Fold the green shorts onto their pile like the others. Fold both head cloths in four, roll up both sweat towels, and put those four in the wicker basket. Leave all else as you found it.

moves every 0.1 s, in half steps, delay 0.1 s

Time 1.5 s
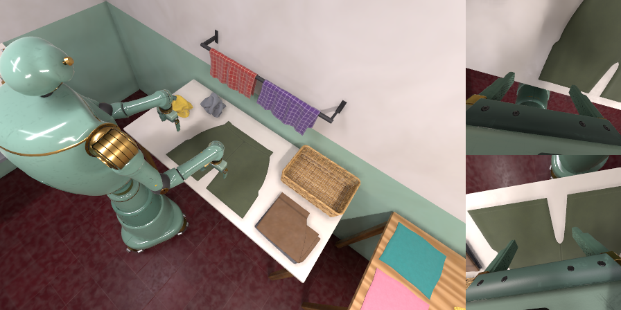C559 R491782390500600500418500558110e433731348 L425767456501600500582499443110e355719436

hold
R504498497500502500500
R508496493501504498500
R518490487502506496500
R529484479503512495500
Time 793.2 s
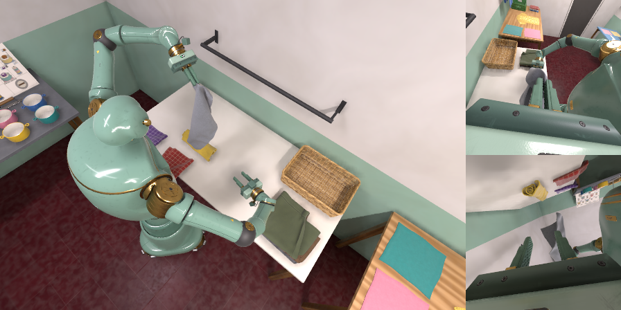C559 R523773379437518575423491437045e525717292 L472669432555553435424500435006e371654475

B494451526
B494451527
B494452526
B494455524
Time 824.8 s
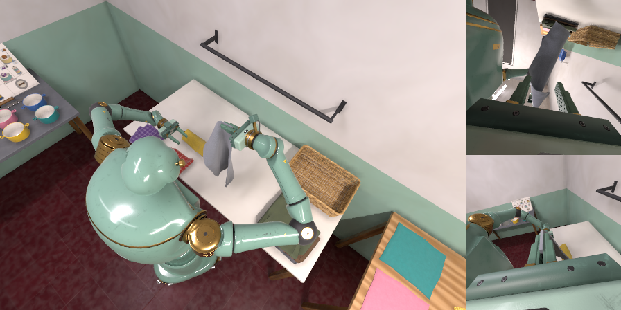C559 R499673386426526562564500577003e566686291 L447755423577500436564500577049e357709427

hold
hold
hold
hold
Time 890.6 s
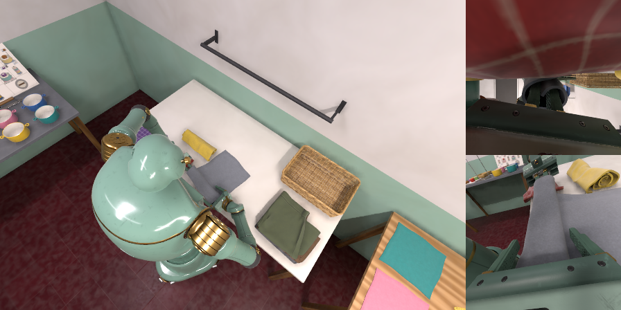C559 R482817372429539559564500577100e531756280 L461810399570539441569479569012e397721436

hold
R500500500500500500492
hold
hold
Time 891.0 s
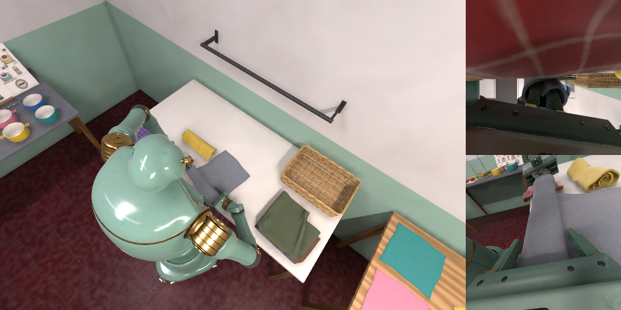C559 R482817372429539559564500577092e531756280 L461810399570539441569479569012e397721436

hold
R500500500500500500490
hold
hold
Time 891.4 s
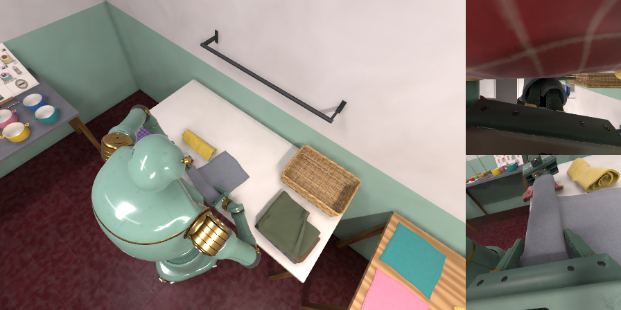C559 R482817372429539559564500577082e531756280 L461810399570539441569479569012e397721436

hold
R500500500498500499490
R500500500498500499490
hold
hold
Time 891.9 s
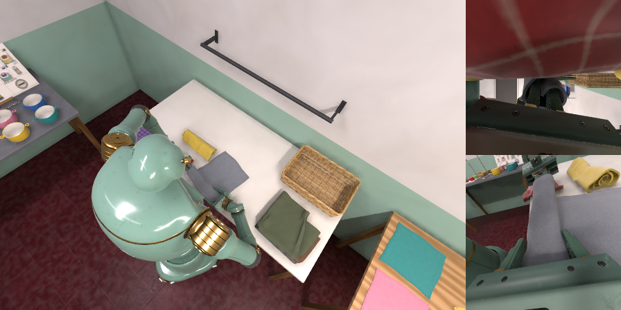C559 R482817372429539559564500577072e531756280 L461810399570539441569479569012e397721436

R501500498500500500492
R497500496
R495500493500500500490
R495500493
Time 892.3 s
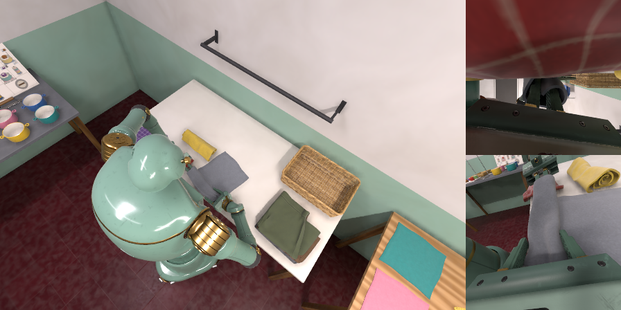C559 R482817371429539559564500577055e531756279 L461810399570539441569479569012e397721436

R495500493500500500492
R495500493
R494500495500500500492
R494500495
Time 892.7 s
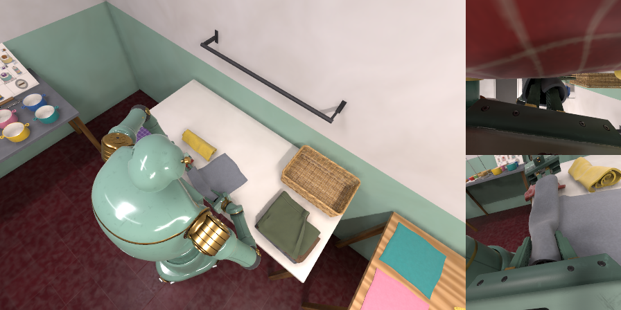C559 R481817370429539559564500577039e531756278 L461810399570539441569479569012e397721436

R495500493
hold
hold
hold
R498496499500500500497
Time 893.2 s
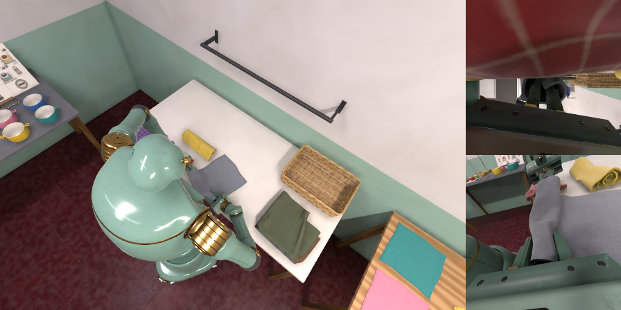C559 R480817369429539559564500577039e530756277 L461810399570539441569479569012e397721436

R498494499500500500490
R497496496
R496498496500500500492
R496498496
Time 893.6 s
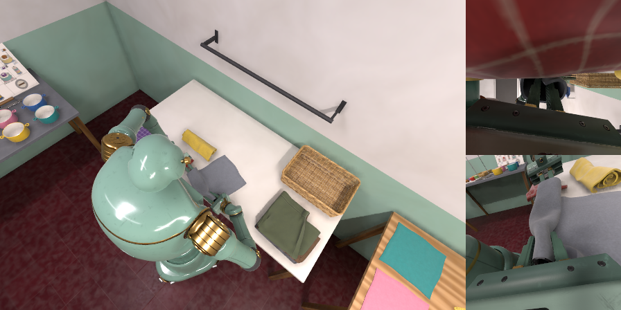C559 R480817368429539559564500577023e531756277 L461810399570539441569479569012e397721436

R496500496500500500492
R496500494
R496500494500500500491
R496500494
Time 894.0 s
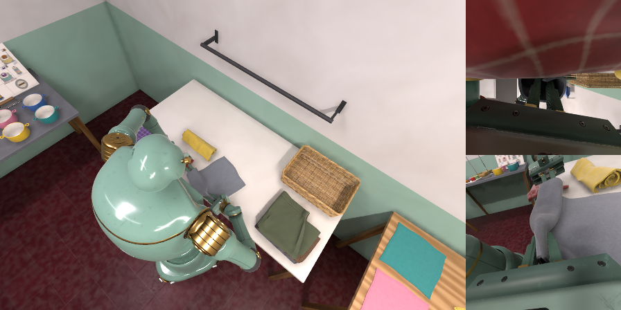C559 R479816367429539559564500577013e531755276 L461810399570539441569479569012e397721436

R496502496500500500497
hold
R498500499498500499496
R500500500498500499490
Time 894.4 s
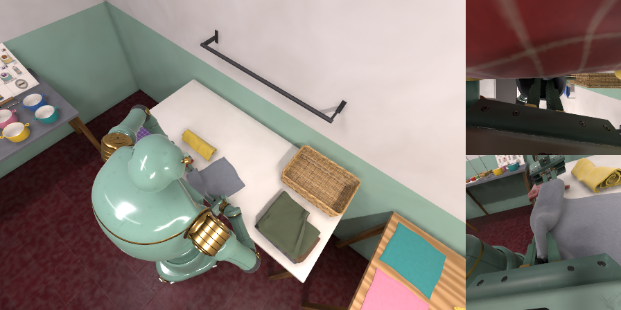C559 R479816367430539559564500577014e530756275 L461810399570539441569479569012e397721436

hold
R500502500500500500494
R500502500500500500494
R498500499500500500494
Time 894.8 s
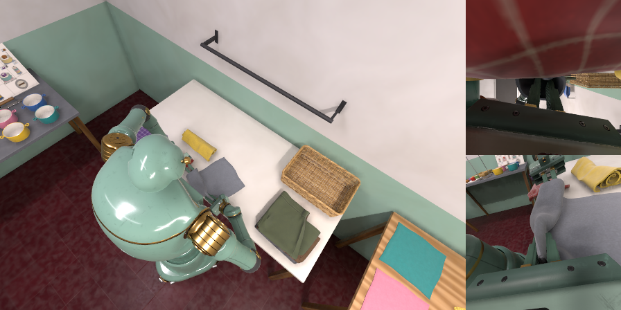C559 R479816367430539559564500577011e531755275 L461810399570539441569479569012e397721436

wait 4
R503500499
R506500496
R512500495 L499500497
R515498492 L497502496
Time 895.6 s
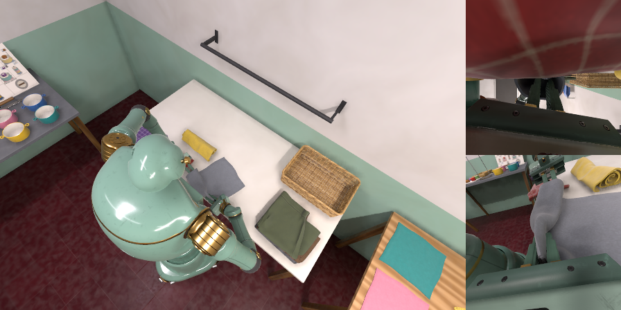C559 R479816366430539559564500577011e531755275 L461810399570539441569479569012e397721436

R519498489 L497504496
R522498488
R523498489 L499502497
R523498489
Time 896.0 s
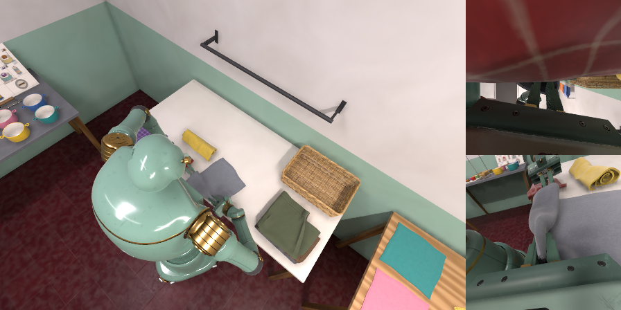C559 R485816364430539559564500577011e533753273 L460811398570539441569479569012e397722436

R526498488 L497500496
R526498488 L497500496502500501500
R524500488
R524500488 L498500499
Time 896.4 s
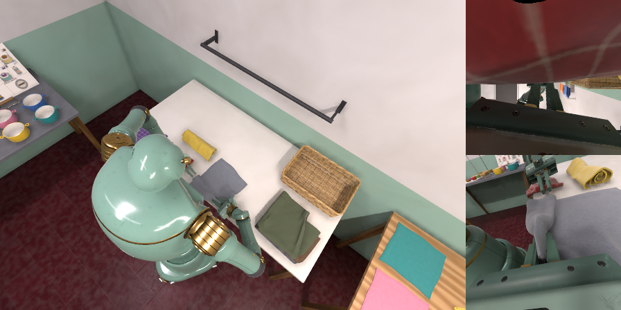C559 R490816362430539559564500577011e534752271 L460811398570540441569479569012e396722436

R525500490 L498500499501500503500
R522500493
R513500496
R506500496 L498500499
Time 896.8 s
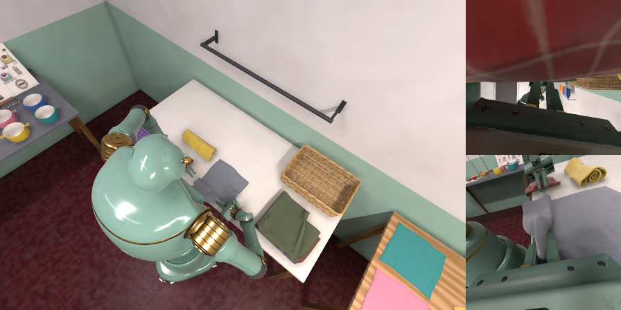C559 R495816360430539559564500577011e536751270 L460811398570541441570480569012e396721436

R504498497
hold
hold
hold
L501490498499500497503
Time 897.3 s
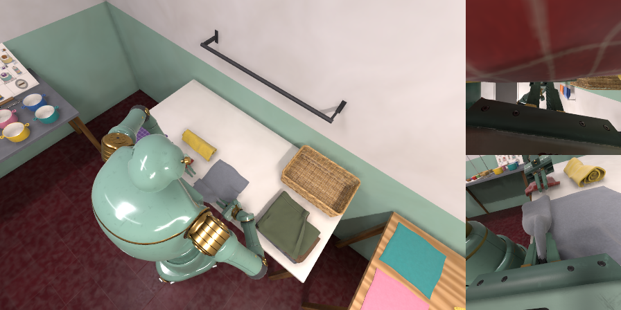C559 R495816359430539559564500577011e536751269 L460812398570541441570480569012e396721436

L502478496497500496511
L500464496497500496500
L502452492496500496507
L505448487493500492500
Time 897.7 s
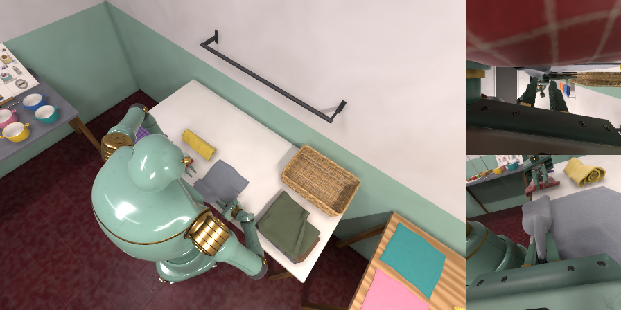C559 R495816359430539559564500577011e536751269 L460806397571538441569479569031e393717438

L509450482492500489507
L515452474490500488500
L519454467492500489506
L522458462491500491500
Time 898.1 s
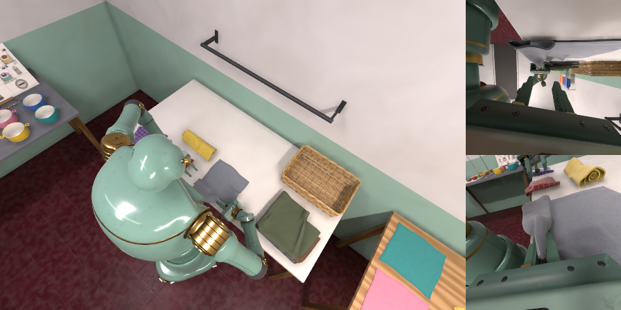C559 R495816359430539559564500577011e536751269 L462795392573529439567478571044e390714439

L524464461491500491500
L519476467495500493500
L514484478498502495503
L505492489505502489500
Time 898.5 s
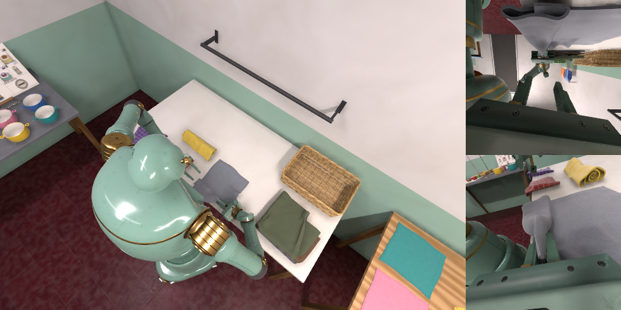C559 R495816359430539559564500577011e536751269 L467788384575522437566478572046e391715438

L502498496517504484503
L500500500535510471500
L500500500553516457504
L498500499566520446500
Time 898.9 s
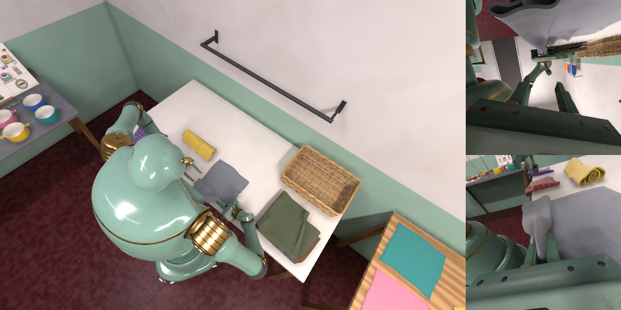C559 R495816359430539559564500577011e536751269 L468788384575521437564453561054e388717437

L500498500575522437504
L499500502578522434500
L498500499578522434505
L498500499577522436500
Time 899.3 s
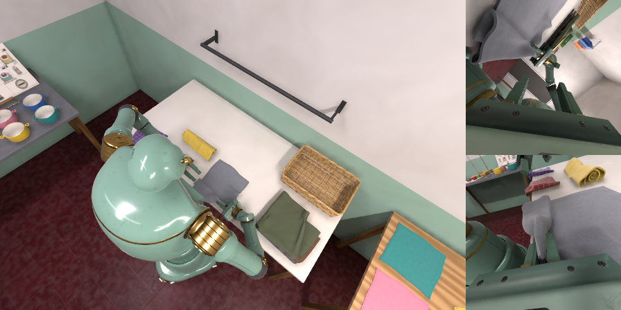C559 R495816359430539559564500577011e536751269 L467788384575521437534407510063e381721434

L500500500577522436504
L500500500578522434500
L500498500578522434504
L500498500578522434500
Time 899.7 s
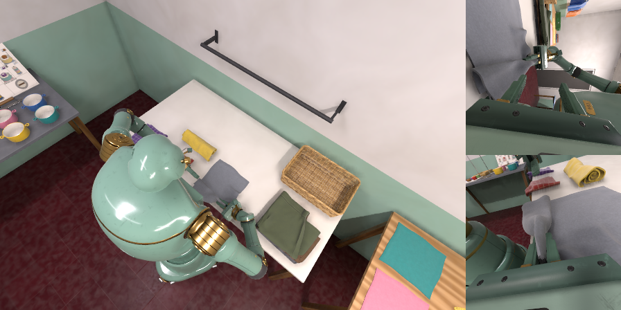C559 R495816359430539559564500577011e536751269 L468788384575521437483414451071e376725431

L498500499580522435505
L498500499580522435500
L500498500578522434504
L500500500577522436500
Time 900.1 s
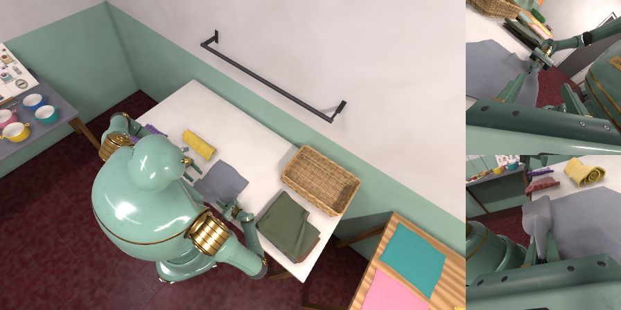C559 R495816359430539559564500577011e536751269 L467788384575521437442476422080e372728427

L500500500577522436504
L501498498578522434500e491510487
L501498498578522434504
L500500500578522434500
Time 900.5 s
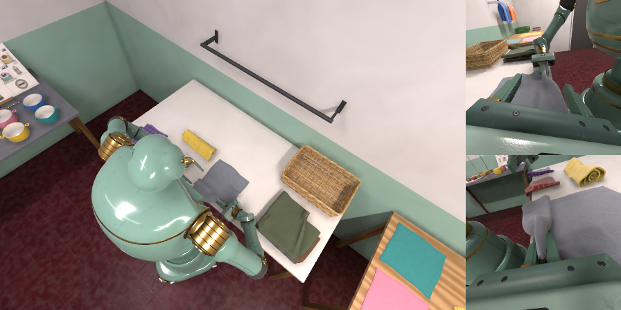C559 R495816359430539559564500577011e536750270 L468787384575521437437552442088e369731424

L498500499578522434505
L501500498578522434500
L501500498578522434504
L500498500578522434500
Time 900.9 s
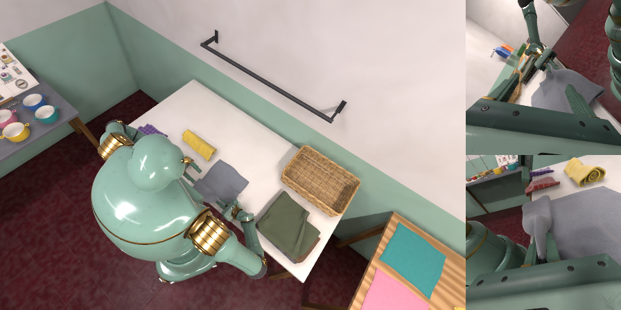C559 R495816359430539559564500577011e536750270 L468788383575521437472596498097e367734419

L498498499577522436504
L498500499577522436500
L500500500578522434504
L501500498578522434500
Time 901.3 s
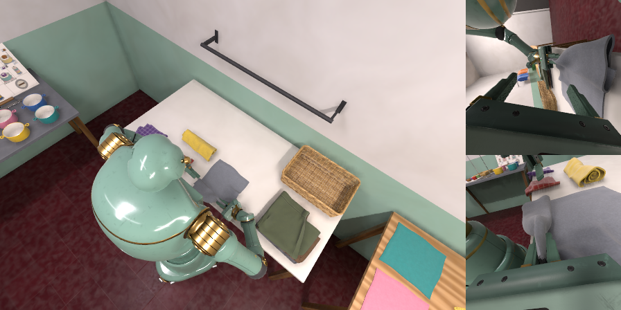C559 R495816359430539559564500577011e536750270 L467788384575521437523581555105e364737415

L501500498575522435504e495510488
L500500500570520441500
L500498500558518451500
L501498498540512464500
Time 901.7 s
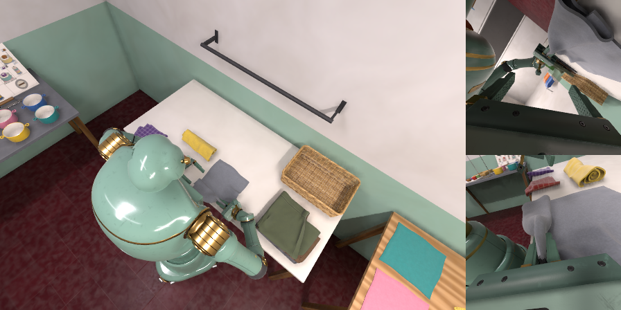C559 R495816359430539559564500577011e536751270 L467788384575521437559521578108e363740412

L501500498524506479500
L499506497513504493500
L502512496
L504524493503500504500
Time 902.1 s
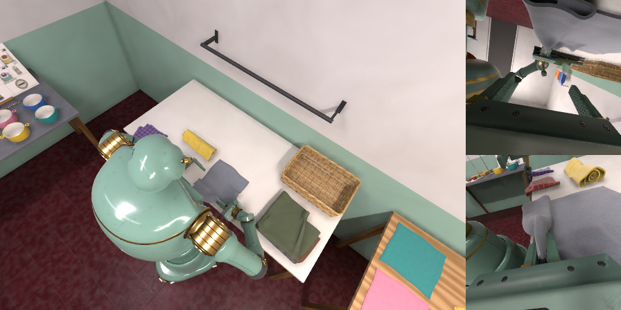C559 R495816359430539559564500577011e536750270 L468788383575522437564500576108e364741411

L505536489504500506500
L506544488505500507500
L506546488507500508500
L506548488507500508500
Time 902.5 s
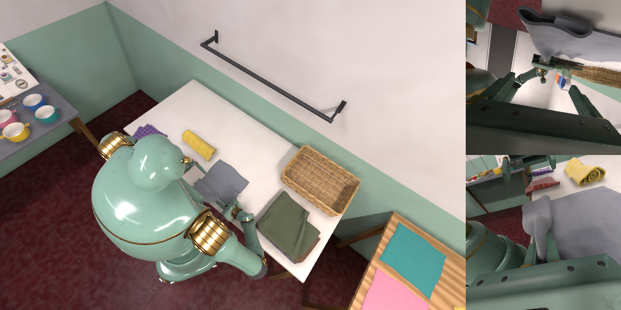C559 R495816359430539559564500577011e536751270 L469797381574527438565500576108e367744410

L507548490507500508500
L507548490507500508500
L507548490507498508500
L504546493507498508500
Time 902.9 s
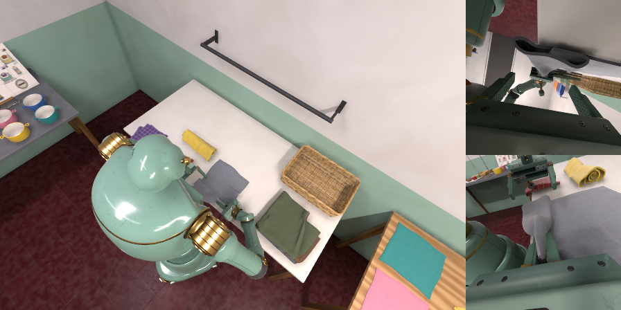C559 R495816359430539559564500577011e536750270 L471808379572534439564500576108e372748408

L503540495505500507500
L501528498
L500518500
L500508500502500501500
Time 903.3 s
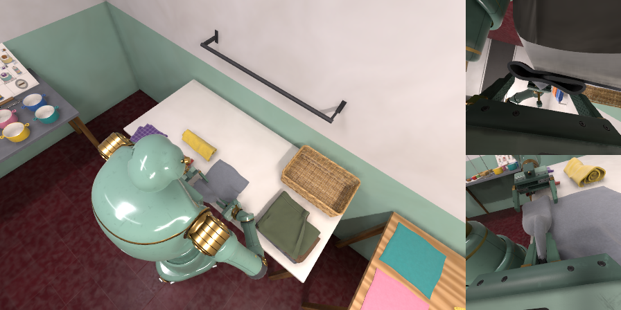C559 R495816359430539559564500577011e536750270 L471815378571538441564500577108e374750406

hold
L498500499
hold
L500500500500500500493
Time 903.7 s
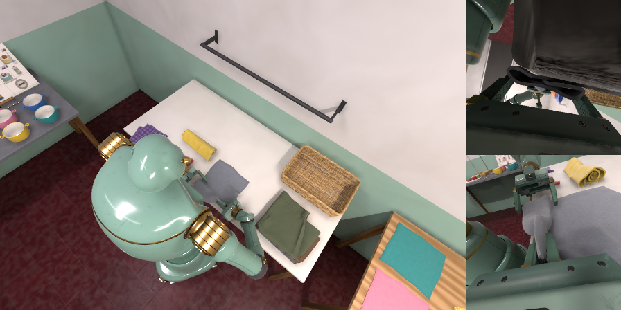C559 R495816359430539559564500577011e536750270 L471816378571539441564500577108e375751406

L500498500
L499498497500500500486
L497500496
L497500496500500500490
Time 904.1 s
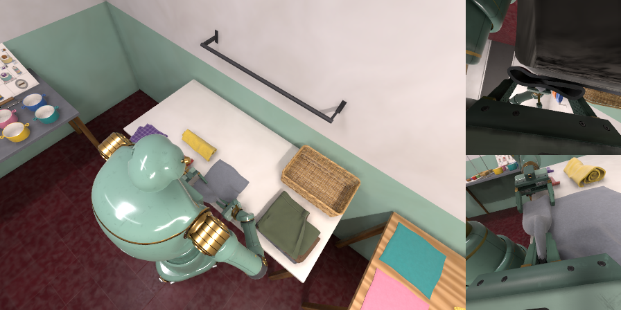C559 R495816359430539559564500577011e536751270 L471816377571539441564500577093e374751406

L496500498
L496500498500500500490
L497498496500500500490
L499498497500500500493
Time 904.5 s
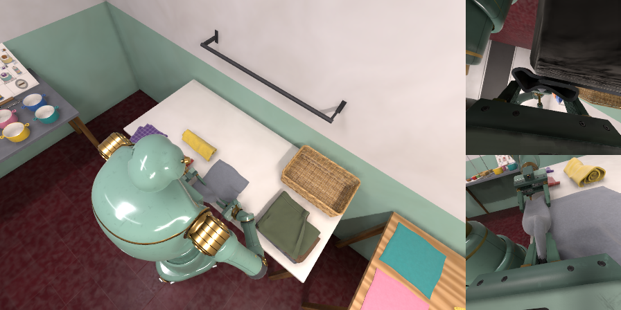C559 R495816359430539559564500577011e536751270 L471816377571539441564500577073e374750406

L498500499
L496500498500500500490
L497500496500500500490
L497500496500500500492
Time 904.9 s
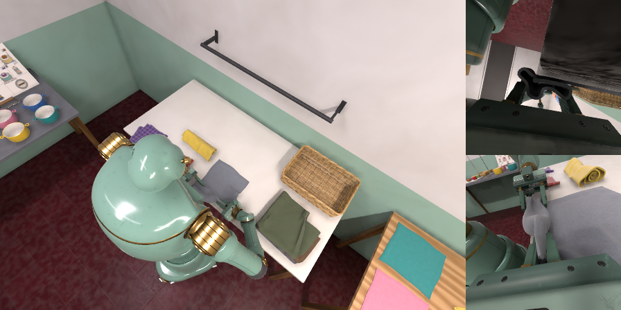C559 R495816359430539559564500577011e536751270 L470816376571539441564500577056e373750406

hold
L499498497500500500490
L497498496500500500490
L496500498500500500492
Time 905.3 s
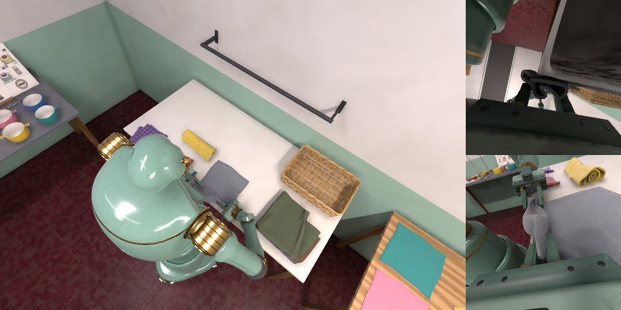C559 R495816359430539559564500577011e536751270 L470816376571539441564500577039e373750405

L496500498
L496502498502500501490
L496502498
L498502499500500500490
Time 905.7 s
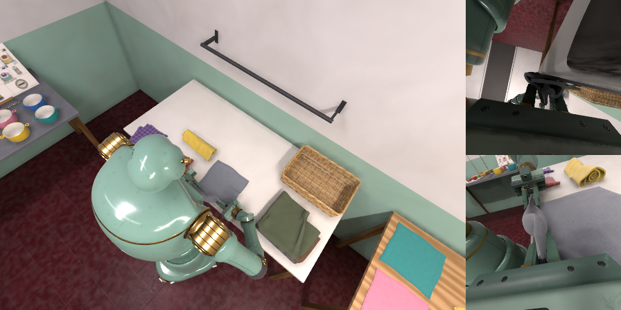C559 R495816359429539559564500577011e536751270 L469816375571539441564500576023e372750405

L498502499
L497504501
hold
L499504502502498501492
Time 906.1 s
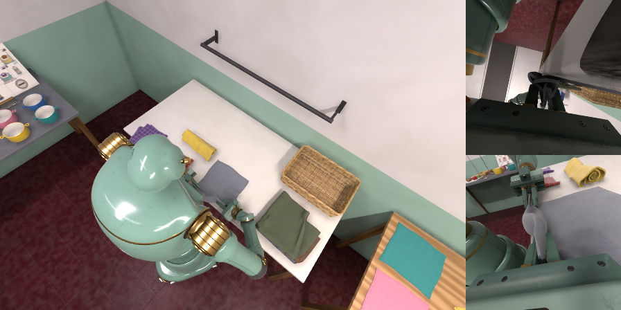C559 R495816359429539559564500577011e536751270 L469816374570538440565500576017e372750405

hold
hold
L500504504502500501500
L500504504502500501493
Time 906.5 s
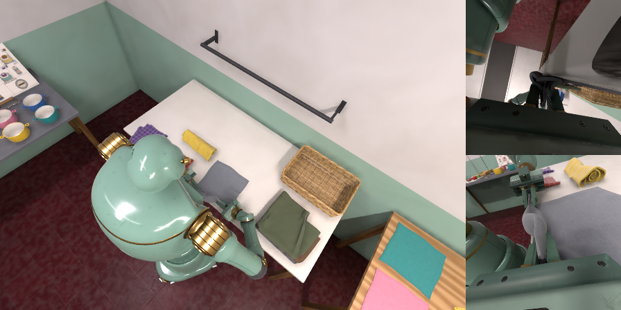C559 R495816359429539559564500577011e536751270 L469816374571538440564500577014e372750405

hold
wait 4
R500496500 L502500505
R500490500502500501500 L503492508
R503480499 L504482509501498498500
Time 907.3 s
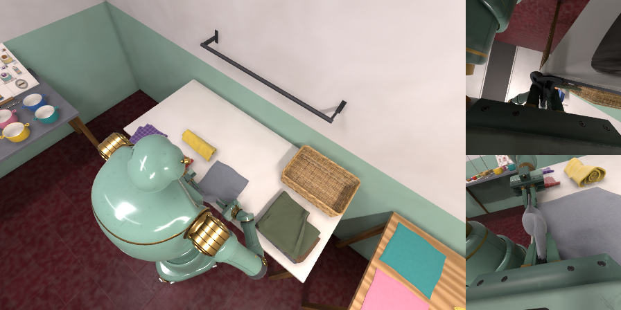C559 R495815359429539559564500577011e536750269 L469815374570539440565501576013e372750406

R502472501503500504500 L507472508499498497500
R502464501504500506500 L507464508497500496500
R504458502504500506500e515484492 L509458513496500494500
R507458508507500508500e515488496 L514456516493500492500
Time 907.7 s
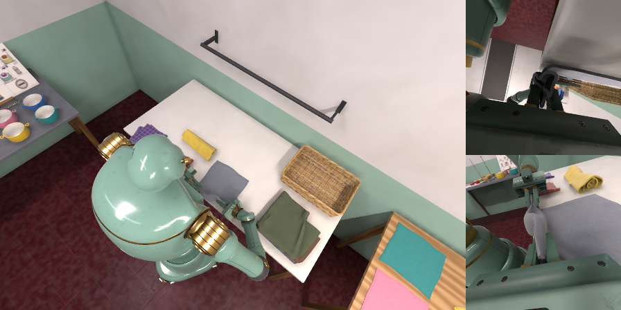C559 R495809360428536560564500577011e539747267 L470809376571536440564500577012e370747408

R511460514509500509500e508496502 L517458520491500491500
R515460519509500509500 L518460522492500489500
R519460521508500511500 L520462526492500489500
R519460521510500512500 L521462524490500488500
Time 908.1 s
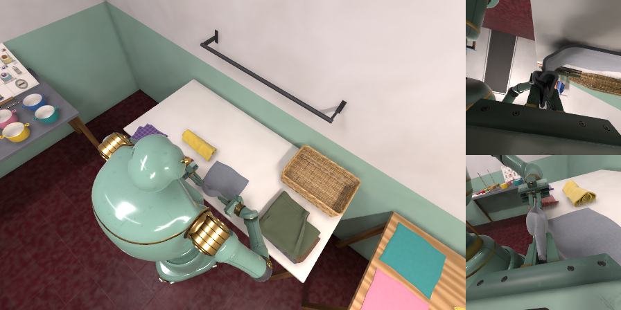C559 R498800363426528562564500577011e540747268 L474800381574528438564500577012e372747410

R519460521510500512500 L521460524490500488500
R517462520510500512500 L520460523490500488500
R515462519510500512500 L518462522490500488500
R512466517511500510500 L517466520492500489500
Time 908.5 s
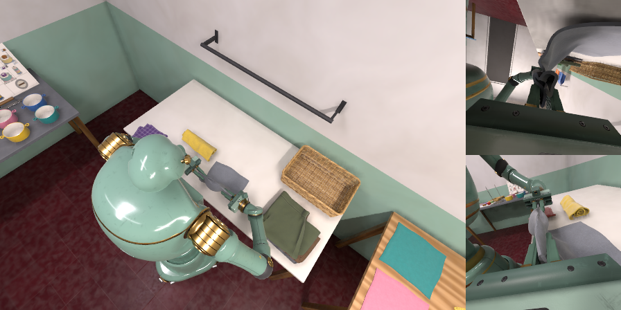C559 R502791368424517563564500577011e541747270 L479791386575517436565500576012e374747411

R511472514507500508500 L514472516493498492500
R509480509505500507500 L508480511495498493500
R504488504 L504488506
R502494501
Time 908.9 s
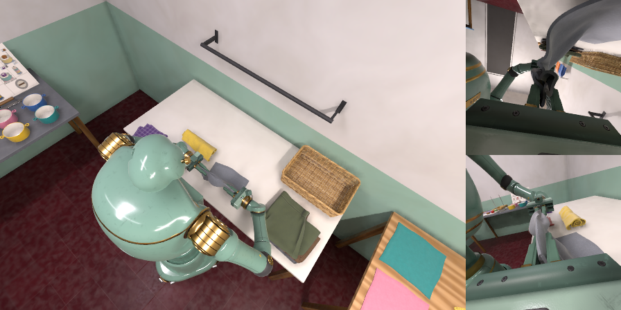C559 R504786371424509564564500577011e541747272 L481786389576509436564500577012e375748411

L500496500498500499500
L500498500
hold
hold
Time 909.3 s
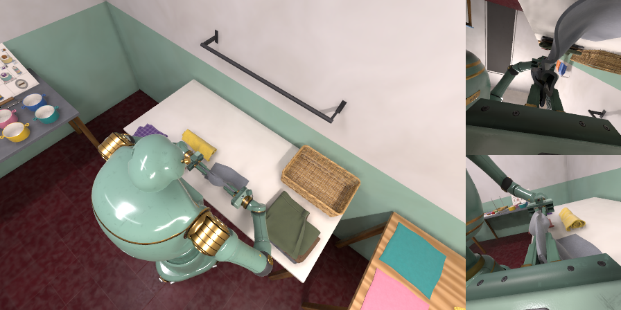C559 R505786371424509564564500577011e541747272 L482785390576509436564500577012e376748411

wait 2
R501500498496500504500 L498500499496500504500
R501500498490502511500 L498500499488498510500
R500500500479504519500 L499500502480496517500
R500500500469504527500 L499500502469496525500
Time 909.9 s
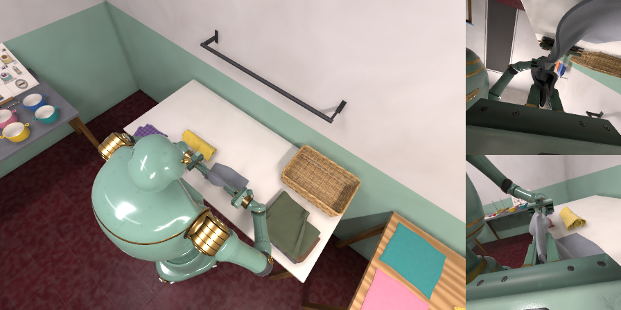C559 R505786371424509564564505576011e541747272 L482785390576509436564506577012e376748411

R500498500457504536500 L498500499457496536500
R501498498446506544500 L500498500446494544500e503486517
R501500498438508552500 L499500502441492551500
R500498500434508556500 L497500501436492555500
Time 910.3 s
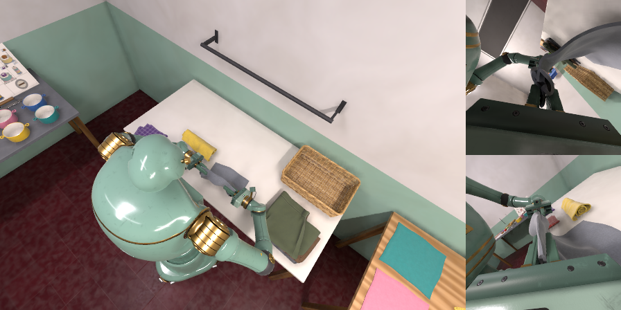C559 R505786371424509564558552562011e543745273 L482785390576508436552552568012e377745415

R500498500433508558500 L498500499431492557500
R503500499431508557500 L499500502431490557500
R503500499431508557500 L499500502433492558500
R501498498431508557500 L498498499433492558500
